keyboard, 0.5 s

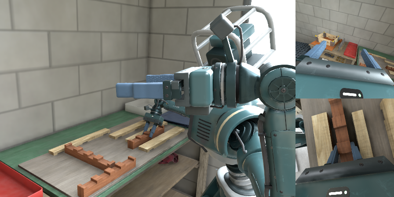R 22 593 1416, -33 83 -46, -81 0 59, 36. L -8 90 426, -93 12 35, 36 5 93, 110. Base. Camera 637, 1 26 97, 100 -4 0

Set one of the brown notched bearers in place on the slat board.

R> a1 r30 s1 x14
